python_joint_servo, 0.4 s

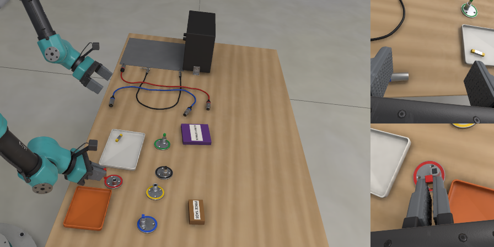R joints 18 30 126 155 29 -13, 591 -263 65, 77 18 -61, 22 -98 0, 7. L joints -14 28 129 8 -32 156, 604 141 135, 80 -32 -51, -34 -94 5, 94. Camera 637 -1131 949, 18 77 -62, 98 -16 9
right.servo_j([0.322, 0.525, 2.208, 2.705, 0.502, -0.221])
right.gripper.move(0.007)
left.servo_j([-0.237, 0.491, 2.254, 0.133, -0.553, 2.731])
left.gripper.move(0.094)

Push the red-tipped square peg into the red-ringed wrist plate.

right.servo_j([0.316, 0.542, 2.183, 2.707, 0.494, -0.218])
right.gripper.move(0.000)
